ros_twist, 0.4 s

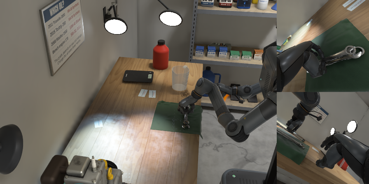R 381 -195 63, 77 1 -63, 63 0 77, 50, tips 17 14 124, 27 80 125, 6 80 124, -16 80 121. L 525 -3 38, -11 3 -99, -97 -24 10, 2, tips 17 -32 109, 25 -56 109, 6 -45 63, -14 -43 56. Base. Camera 544 1505 1126, 15 -83 -53, -98 -17 -1

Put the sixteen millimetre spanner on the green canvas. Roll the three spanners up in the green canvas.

right_twist: {linear: {x: 0.000, y: 0.000, z: 0.000}, angular: {x: 0.00, y: 0.00, z: 0.00}}
right_gripper: {position: 0.050}
right_thumb: {thumb_x: 0.000, thumb_y: 0.000, thumb_z: 0.000}
right_index: {index_x: 0.000, index_y: 0.000, index_z: 0.000}
right_middle: {middle_x: 0.000, middle_y: 0.000, middle_z: 0.000}
right_ring: {ring_x: 0.000, ring_y: 0.000, ring_z: 0.000}
left_twist: {linear: {x: 0.001, y: 0.000, z: -0.005}, angular: {x: 0.00, y: 0.00, z: 0.00}}
left_gripper: {position: 0.000}
left_thumb: {thumb_x: 0.000, thumb_y: 0.000, thumb_z: 0.000}
left_index: {index_x: 0.000, index_y: 0.000, index_z: 0.000}
left_middle: {middle_x: 0.000, middle_y: 0.000, middle_z: 0.000}
left_ring: {ring_x: 0.000, ring_y: 0.000, ring_z: 0.000}
cmd_vel: {linear: {x: 0.000, y: 0.000}, angular: {z: 0.000}}
